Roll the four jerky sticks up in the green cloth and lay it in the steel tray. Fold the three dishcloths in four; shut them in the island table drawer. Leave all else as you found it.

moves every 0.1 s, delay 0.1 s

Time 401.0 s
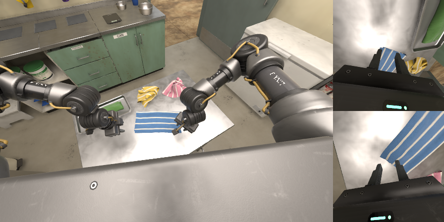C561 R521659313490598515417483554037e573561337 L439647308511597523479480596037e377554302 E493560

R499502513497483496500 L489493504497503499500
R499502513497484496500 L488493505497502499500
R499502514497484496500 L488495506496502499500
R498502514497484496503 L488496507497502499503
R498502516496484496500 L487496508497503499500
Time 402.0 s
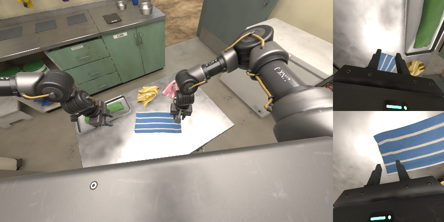C561 R518660328499600500400499502040e570556337 L425642315516598511487491599040e364549289 E493560

L501500500
hold
hold
hold
R500501500
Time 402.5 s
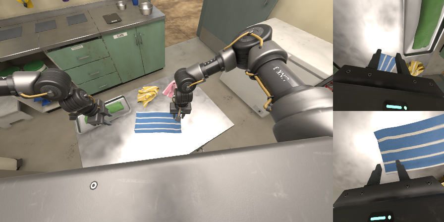C561 R518660328499600500400499500040e570556337 L425642315516598510487492599040e363549289 E493560

R499500499 L499502500
hold
hold
hold
hold
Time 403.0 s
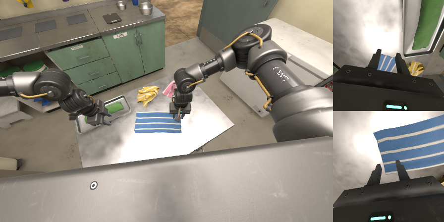C561 R518660328500600500400500500040e570556338 L425642315516598510486492599040e363549289 E493560

R483502500500500500504e470498500 L502501501
R464502499500500500508e454500499
R454502498
R458503498500499499510
R464504499
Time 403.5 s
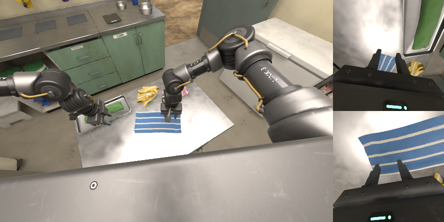C561 R502660328500600500400500500052e554557337 L425643315516598510486492599040e364549289 E493560

R470505499500499500504 L502500500
R477506500
R482507500
R486511500 L503500500
R489516500
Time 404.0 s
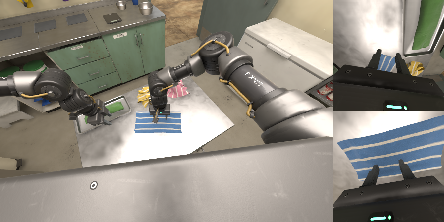C561 R490664328500600500400500499056e542560334 L425642315516598510487492599040e364549289 E493560

R491519500
R494518501 L500501500
R497514500
R500510500
R502506500
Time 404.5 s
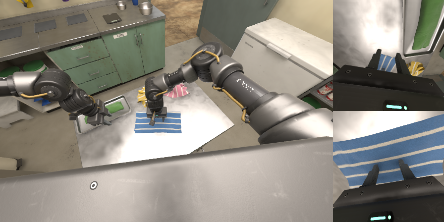C561 R487671327500600500400500499056e538566332 L425643315516598510487492599040e364549289 E493560

R502504500
R502502501
hold
hold
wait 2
R501503500
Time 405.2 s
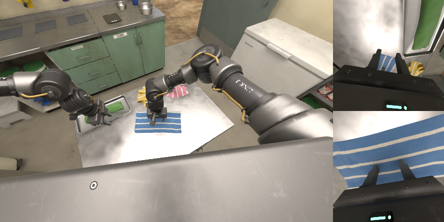C561 R487672328500600500400500499056e538567332 L425643315516598510487492599040e364549289 E493560

R501504500
R501504500
R501505500500500500491
hold
R501504500
hold
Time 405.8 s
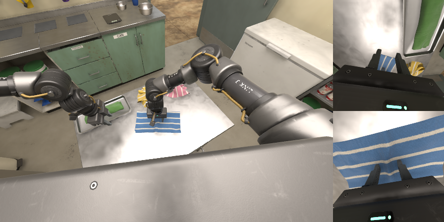C561 R487672328500600500400500499048e538567332 L425643315516598511487492599040e363549289 E493560

R502504500500500500492
hold
hold
hold
R502504500500500500492
hold
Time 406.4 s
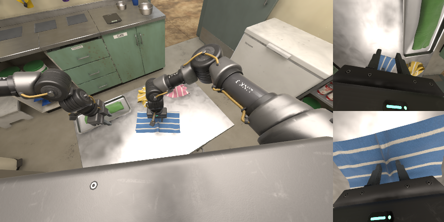C561 R487672328500600500400500499032e538567332 L425642315516598511487492599040e364549289 E493560

hold
hold
R502504500500500500492
hold
R501504500
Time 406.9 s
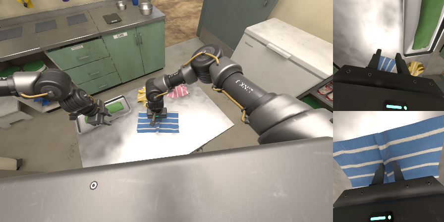C561 R487672328500600501400500499024e538567332 L425642315516598511487492599040e364549289 E493560

hold
R501504500500500500492
hold
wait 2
R502504500500500500492
hold
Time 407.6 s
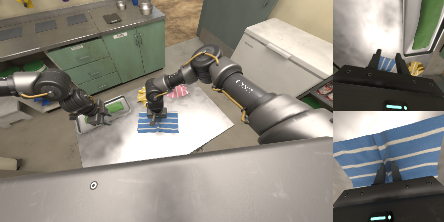C561 R487672328500600501400500499010e538567332 L425642315516598511487492599040e363549289 E493560

hold
hold
R501504500499500500495
hold
R501504500500500500500
hold
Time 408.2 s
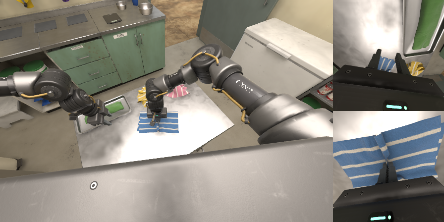C561 R487672328500600500400500499004e538567332 L425642315516598511487492599040e363549289 E493560

hold
hold
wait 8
R501495500
R501486500
R501479501
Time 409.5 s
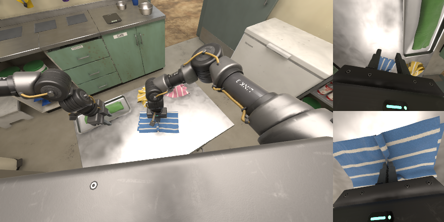C561 R487669328500600501400500499004e539565332 L425642315516598510487492599040e364549289 E493560

R502477499
R501476499
R501476499
R501475500499500500500
R502473501
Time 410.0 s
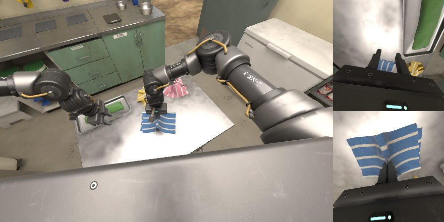C561 R487657327500600500400500499004e541556334 L425642315516598510487492599040e364549289 E493560

R502473501
R502472500
R502475499
R502477500
R504481501500499500500e495482498
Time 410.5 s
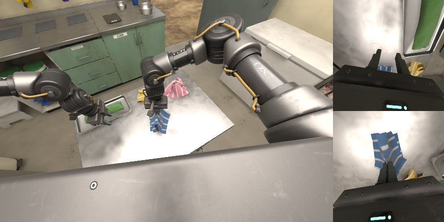C561 R487643328500600500400500499004e543547335 L425642315516598510487492599040e363549289 E493560

R507484500500498500500
R512487500500498500500
R515488500500498500500
R519489500500498500500
R522491500500498500500
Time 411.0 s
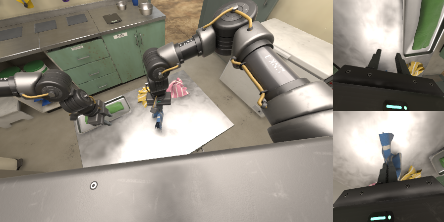C561 R493636328500600500400500496004e549540336 L425643315516598510487492599040e364550289 E493560

R524493499
R523495500500498500500
R516498500
hold
hold
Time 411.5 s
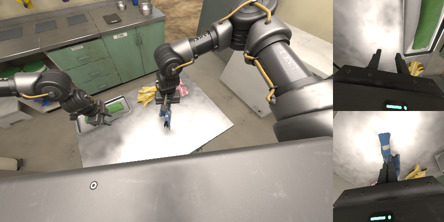C561 R501634327500600500400500493004e557538337 L424643315516598510487492599040e363550289 E493560

hold
hold
hold
hold
hold
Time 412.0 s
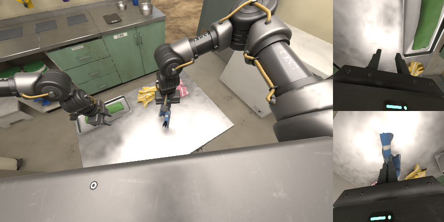C561 R501634327500600500400500493004e557538337 L425643315516598510487492599040e364550289 E493560

hold
hold
hold
hold
hold
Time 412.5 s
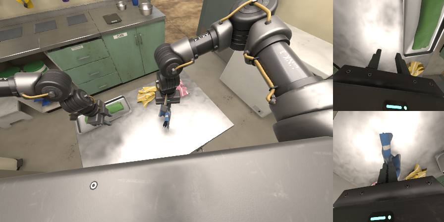C561 R501634327500600500400500493004e557538337 L425643315516598510487492599040e364550289 E493560

hold
hold
hold
hold
hold
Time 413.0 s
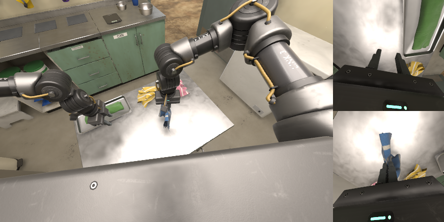C561 R501634327500600500400500493004e557538337 L425643315516598510487492599040e364550289 E493560

hold
hold
hold
hold
hold
hold
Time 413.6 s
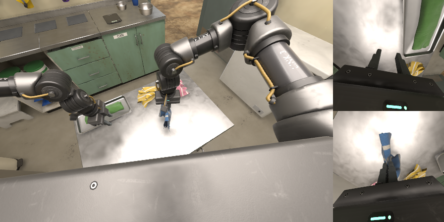C561 R501634327500600500400500493004e557538337 L425643315516598510487492599040e364550289 E493560

hold
hold
R519501500499499500500
R536502501499498500500
R545503501500498501500
R545504501500498500500e531497499
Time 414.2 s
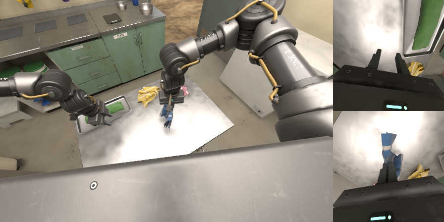C561 R510634327500600500400500492004e569539338 L425643315516598510487492599040e364550289 E493560

R543504500500497500500e530497498
R539505501e528499497
R535507501499498502500
R533511500499499503500
R532514501499500504500
